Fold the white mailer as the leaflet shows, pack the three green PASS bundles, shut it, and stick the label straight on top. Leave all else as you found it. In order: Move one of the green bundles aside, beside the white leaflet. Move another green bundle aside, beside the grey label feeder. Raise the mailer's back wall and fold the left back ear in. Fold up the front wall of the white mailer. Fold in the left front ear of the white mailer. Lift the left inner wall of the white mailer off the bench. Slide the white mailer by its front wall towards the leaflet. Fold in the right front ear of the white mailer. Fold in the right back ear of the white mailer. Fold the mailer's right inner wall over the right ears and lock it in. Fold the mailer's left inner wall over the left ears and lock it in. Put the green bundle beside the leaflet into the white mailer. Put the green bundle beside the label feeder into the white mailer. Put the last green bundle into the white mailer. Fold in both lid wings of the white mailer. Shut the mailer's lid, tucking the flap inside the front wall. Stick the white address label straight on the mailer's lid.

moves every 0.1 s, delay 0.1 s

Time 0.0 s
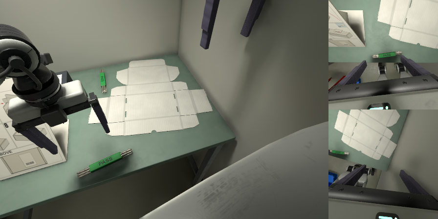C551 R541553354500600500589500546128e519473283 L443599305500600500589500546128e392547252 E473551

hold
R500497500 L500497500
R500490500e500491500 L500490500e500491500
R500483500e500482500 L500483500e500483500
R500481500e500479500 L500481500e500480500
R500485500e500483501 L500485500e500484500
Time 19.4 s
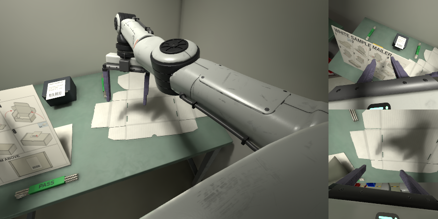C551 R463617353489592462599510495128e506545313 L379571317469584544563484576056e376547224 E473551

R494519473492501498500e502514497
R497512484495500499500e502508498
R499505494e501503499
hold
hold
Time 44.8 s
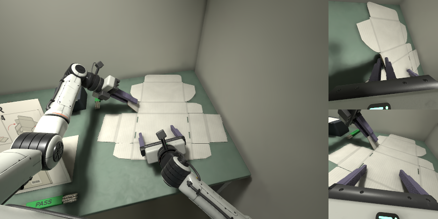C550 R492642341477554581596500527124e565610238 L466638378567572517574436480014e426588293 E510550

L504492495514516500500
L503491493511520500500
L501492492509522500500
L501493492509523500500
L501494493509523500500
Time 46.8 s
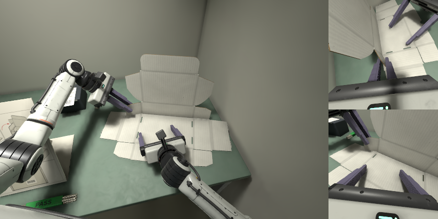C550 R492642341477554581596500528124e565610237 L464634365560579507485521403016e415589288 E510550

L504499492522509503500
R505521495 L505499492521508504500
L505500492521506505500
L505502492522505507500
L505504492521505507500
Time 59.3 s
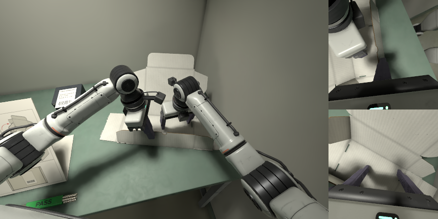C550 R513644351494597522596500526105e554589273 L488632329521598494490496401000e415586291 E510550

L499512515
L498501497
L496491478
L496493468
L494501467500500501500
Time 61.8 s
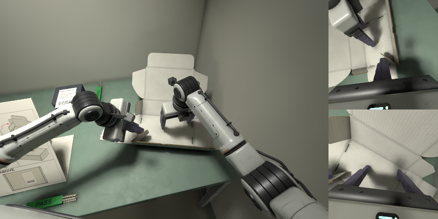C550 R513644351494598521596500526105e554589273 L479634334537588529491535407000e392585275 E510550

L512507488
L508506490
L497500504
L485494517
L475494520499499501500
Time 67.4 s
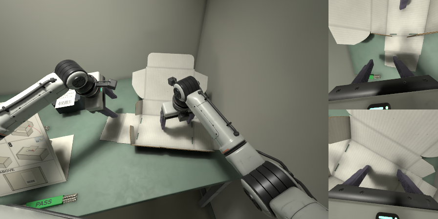C550 R513644351494598521596500526106e554589273 L444627363510592539509538408075e388575281 E510550

L473506505503509511500
L474515504502506508500
L477523504501503505500
L486518502
hold
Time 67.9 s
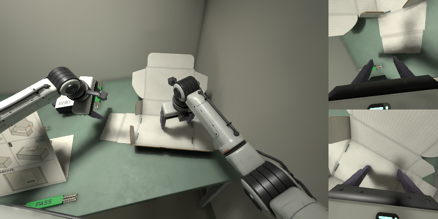C550 R513644351494598521596500526106e554589273 L432633364501591542492542410075e384573278 E510550

L499502501500500500500
hold
hold
L501501502
hold
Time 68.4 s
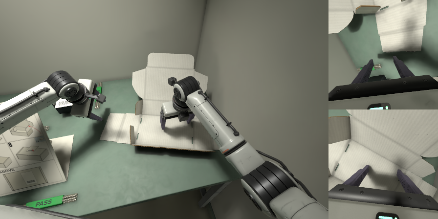C550 R513644351494598521596500526106e554589273 L430634364501591542492542410075e384573277 E510550

L501505502
L501512501
L502517501
L503518501
L505514501
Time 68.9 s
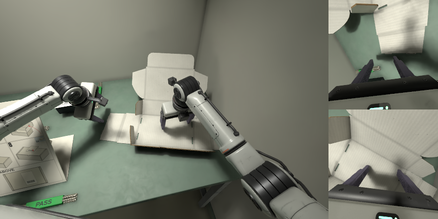C550 R513644351494598521596500526106e554589273 L431640364501591542492542410075e385575277 E510550

L508507501
L511505501500500500500
L513505500
L511505500
L508505501
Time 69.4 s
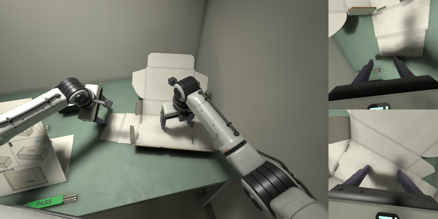C550 R513644351494598521596500526106e554589273 L433640364499591542491542410074e387576278 E510550

hold
hold
L509503501
L510501501500500497500
L510497500500498495500
L510493500500496493500
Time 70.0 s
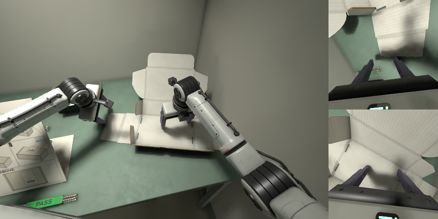C550 R513644351494598521596500526106e555589273 L433640364498591542491542410075e388576278 E510550

L510489499500492491500
L510487499500489490500
L511489499499489489500
L511492499499490490500
L512494498499491490500
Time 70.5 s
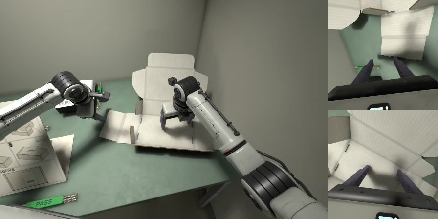C550 R513644351494598521596500526106e555589273 L433634364501591542508542410074e386575277 E510550

L513494498499492491500
L517492498499495492500
L523491499499499493500
L526494499499501494500
L526498499500501494500
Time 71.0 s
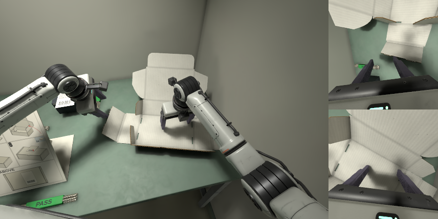C550 R513644352494597521596500526106e555589273 L437628363506591542521540411074e386575278 E510550

L525503500500504497500
L523507501500508500500
L514503502
hold
hold
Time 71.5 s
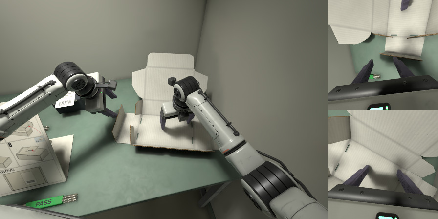C550 R513644351494598521596500526106e554589273 L448627362512590541515539409075e389576280 E510550

L500502502500500499500
hold
hold
L507495501504505504500
L514489501507509507500
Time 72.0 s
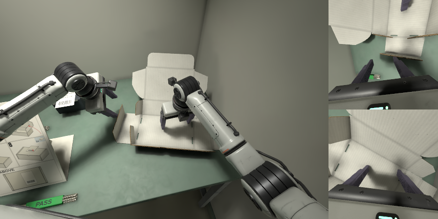C550 R513644351494598521596500526106e554589273 L448627362513590541515539409075e389576280 E510550

L518486500508510508500
L519486500507509508500
L521487500506506507500
L523488499504503505500
L524490499503501503500
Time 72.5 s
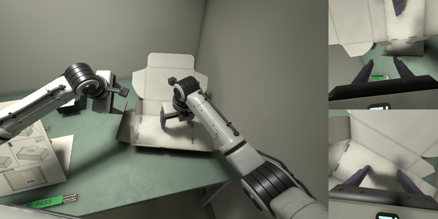C550 R513644351494598521596500526106e554589273 L458618361507585552493553415075e395577285 E510550

L524492499502499501500
L525495499502499500500
L526497499502500500500
L526500499502500500500
L526503499502500499500
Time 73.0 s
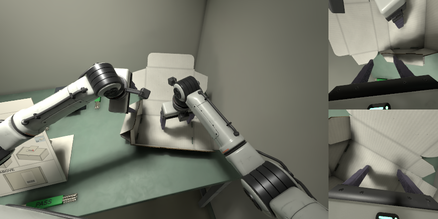C550 R513644351494598521596500526106e554589273 L472614360505583556492556418075e405581291 E510550

L525505499
L519505500501500499500
L496500502500500500500
L472495504498500500500
L461495506497500498500
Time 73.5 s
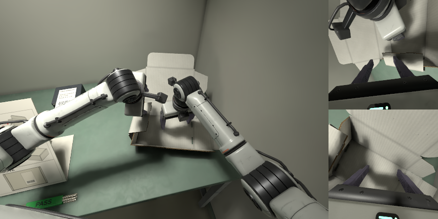C550 R513644351494598521596500526106e554589273 L479614359505581558492558419075e410582292 E510550

L460497505496500497500
L462496501496498495500
L466493495495496492500
L469488488494493490500
L473486485494491490500
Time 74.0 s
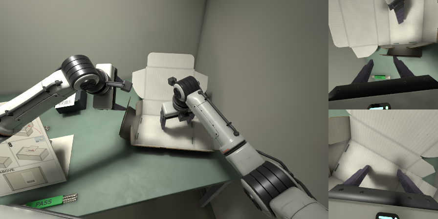C550 R513644351494598521596500526106e554589273 L459610358511585552499553415075e392575284 E510550

L484491491496494494500
hold
hold
L500502502
hold
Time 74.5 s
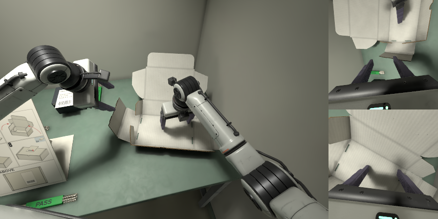C550 R513644351494598521596500526106e554589273 L451606354515586549512547413075e384571279 E510550

hold
hold
L500502501
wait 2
L500502502
hold
R502512496 L505495496
R502501496 L516484484
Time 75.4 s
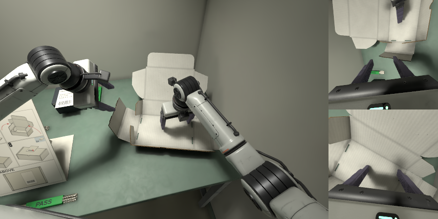C550 R513644351494598521596500526106e554589273 L452605353514586549511547413075e385571279 E510550

R502487496 L524475476
R501471499 L525472473e518504518
R499460500 L518479479
R498455498501500501500 L508491491
R495456493503499504500
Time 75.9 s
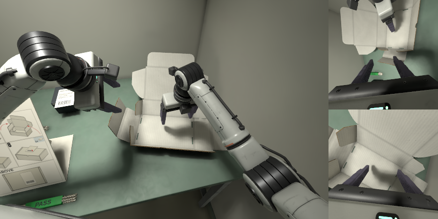C550 R513627349494598521596501527106e555586275 L462593341514586549512548413075e391572285 E510550

R490463485507499508500
R484471476511499512500
R480477469514498515500
R477480465515497517500
R476481464516497518500
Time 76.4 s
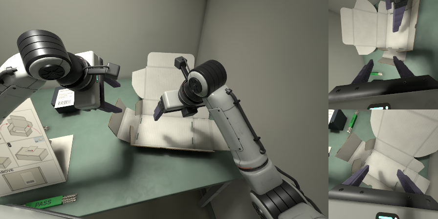C550 R505612338474588538594514531106e560595266 L462593342515586549511547413075e391572285 E510550

R481485472512498514500
R491493486505499507500
R498499497501499502500 L500501500
hold
hold
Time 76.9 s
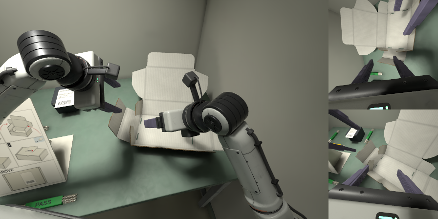C550 R499606328459576550590525537106e563604251 L462593341515586548511547413075e391572285 E510550

hold
hold
L501499499
L501499498
hold
hold
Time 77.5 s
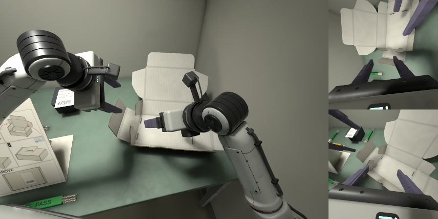C550 R499607328459577549590525537106e563604251 L462593341515586549511547413075e391572286 E510550

hold
L500500500 B498500497
B495500488
R500500500 B491500476
L501500500 B487500465
R501500500 L501500500 B483501455
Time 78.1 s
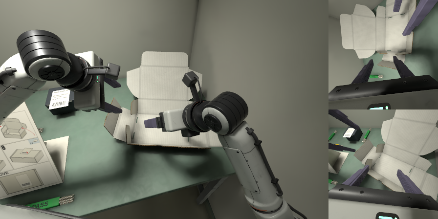C550 R499607328459577549590525537106e563604253 L462593341515586548511547413075e390572285 E510550

B480501446
B477501439
L501500500 B474502433
R501500499500501500500 B473502428
B472502424
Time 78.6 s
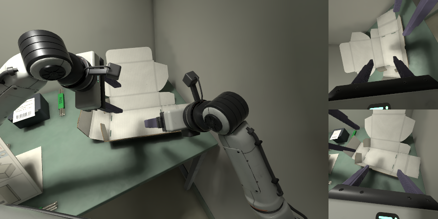C550 R499607328459577549590525536106e563604251 L463593341515586548511547413075e392572286 E510550

B471502423
B471502424
B472502426
L500500500 B474502430
B476502435
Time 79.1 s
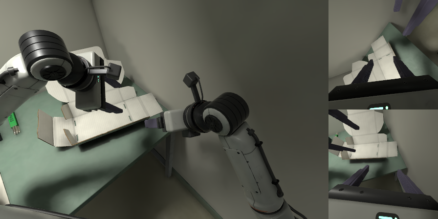C550 R499607328459577550590525536106e562604254 L463593341514586548511547413075e390572285 E510550

B478501441
B481501449
R499500501 B485501459
L499500500 B489500469
B492500480
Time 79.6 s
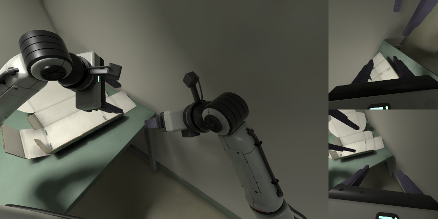C550 R499607328459577550590525536106e563604252 L463593341514586549511547413075e391572286 E510550

R500500500 L499500500 B496500491
R499500500500499500500 B499500502
B501500511
B501500519
B500500526
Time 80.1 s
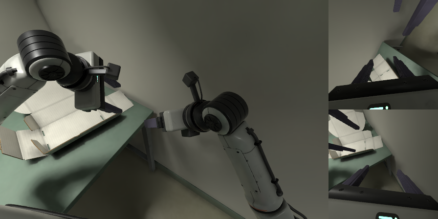C550 R499607328459577549590525537106e563604250 L462593341514586549511547413075e392572286 E510550

R499500499 L499500500 B499500534
B500500542
R499500500 L499500499 B500500549
B500500555
L499500500 B500500561
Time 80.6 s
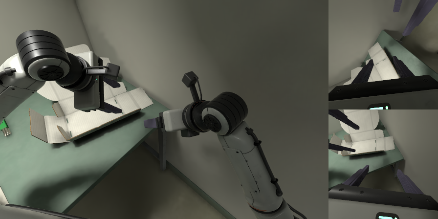C550 R499607328459577549590525537106e563604249 L462593341514586548511547413075e392572288 E510550

B500500566
R499500500 B500500570
B500500574
B500500577
B500500579
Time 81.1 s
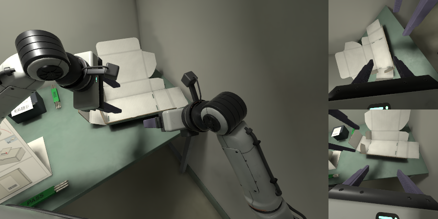C550 R498607328459577549590525537106e564604249 L462593341515586549511547413075e393572288 E510550

B500500581
B500500581
B500500580
B500500578
B500500576
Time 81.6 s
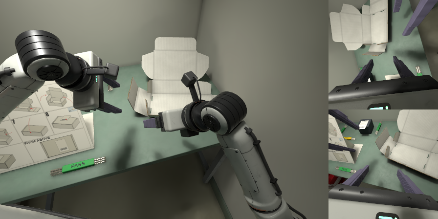C550 R498607328459577549590525537106e564604249 L462593341515586549511547413075e393572288 E510550

B500500573
B500500570
B500500565
B500500559
R501500500 B500500553
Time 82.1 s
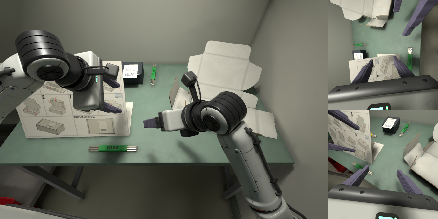C550 R498607328459577549590525537106e563604250 L462593341515586549511547413075e392572288 E510550

B500500547
B500500540
L501500500 B500500533
B500500525
R501500500 B500500516
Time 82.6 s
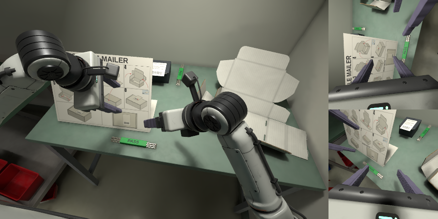C550 R499607328459577549590525537106e563604251 L462593341515586549511547413075e391572285 E510550

L501500500 B500500508
R501500500
hold
hold
hold
E497500
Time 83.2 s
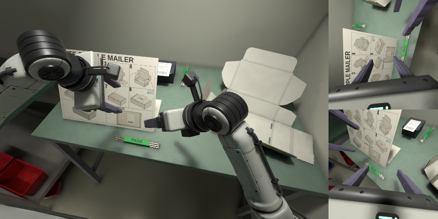C550 R499607328459577549590525537106e563604251 L462593341515586549511547413075e391572286 E510550

E479500
E449500
E418500
E398500
E397500
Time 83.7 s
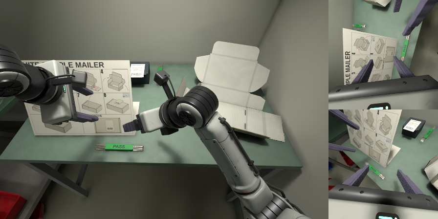C550 R476607325448577538579525557106e557604265 L438593329503586551531547418075e382572259 E497550

E416500
E448500
hold
hold
hold
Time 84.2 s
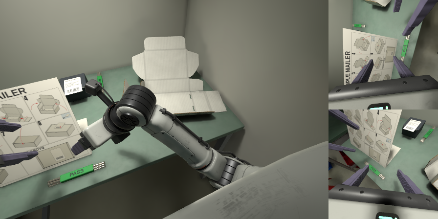C550 R445607311438577518554525580106e541604283 L408593302485586548558547434075e379572216 E476550

hold
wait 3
R502501502
R505502505502498499500e503501500
R509504509504497498500e505502499
R513506514505495498500e508502498
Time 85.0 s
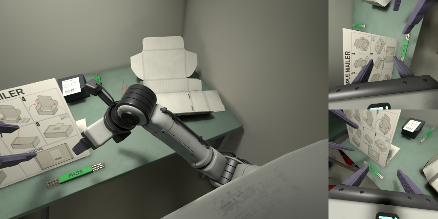C550 R446607313439577518552523582106e542604283 L407593301485586548558547434075e380572215 E476550

R519507519506494497500e511503497
R524509522508493496500e513503497
R528511525509491495500e515504497
R533512527510490494500e517504496
R539513529512489493500e519503495
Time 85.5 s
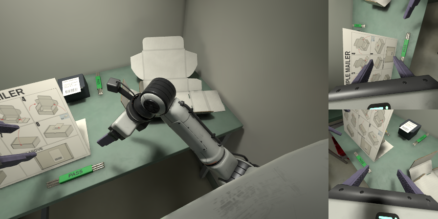C550 R459612324441578520541507591106e548606282 L407593301485586548558547434075e380572215 E476550

R543513529513487492500e521503495
R546512529514487491500e522503495
R550511529514486490500e522502494
R553510527514485489500e523501493
R554509526515485489500e523501493
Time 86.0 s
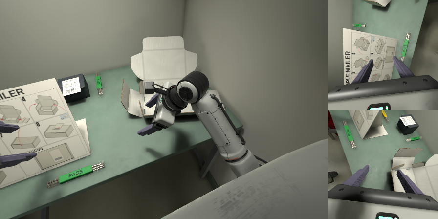C550 R488619342449582527512476596106e563608278 L407593301485586548558547434075e380572215 E476550

R553507524515486489500e523500493
R552505521514486488500e522499493
R551503517513486488500e520498494
R548502515512486488500e519498494
R544500513511487489500e517497495
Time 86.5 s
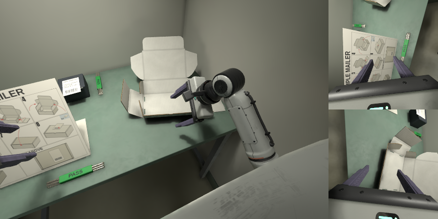C550 R516622352458584536478453586106e575607274 L407593301485586548558547434075e380572215 E476550

R539499511509489490500e515497496
R533498508507491491500e512497497
R527498506506493492500e510497497
R520498504505494494500e508498497
R513499503503496496500e505499498
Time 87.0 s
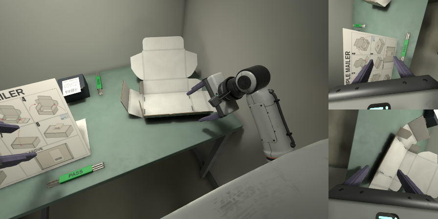C550 R534621356465585540457447573106e582606272 L407593301485586548558547434075e380572215 E476550

R506499502
hold
R500500500
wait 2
R500500500500500500473 L518506510500503501496
R500500500500500500460 L536512520499506502492
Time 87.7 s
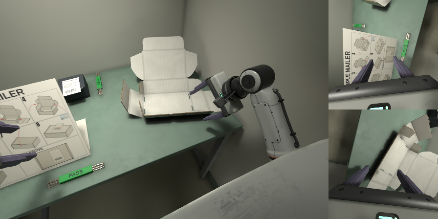C550 R535621357466585541455447572106e582606272 L407593301485586548558547434075e380572215 E476550

R500501500500500500460 L542513523499507502500
R500500500500500500460 L542513523499507502494
R499499500500500500460 L542513522499507502500
R500500500500500500460 L542513522500507502495
R500501500500500500460 L542514522500507502500
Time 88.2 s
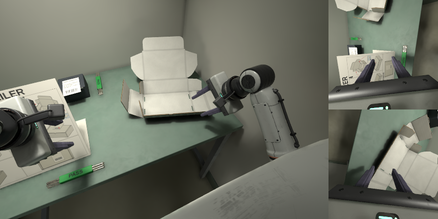C550 R535621357466585541455447572060e582606272 L429600313487587548548548426063e391578235 E476550

R500500500500500500461 L542513522500507502496
L542513522499507502500
L541513523499507502496
L541514523500507502500
L541514522500507502496
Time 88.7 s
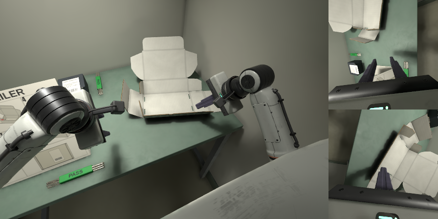C550 R535621357466585541455447572000e582606272 L452608325490587548536548420050e406580251 E476550

L542513522499507502500
L542513522499507502496
L542513522500507501500
L541513522500508501496
L541514522500508502500
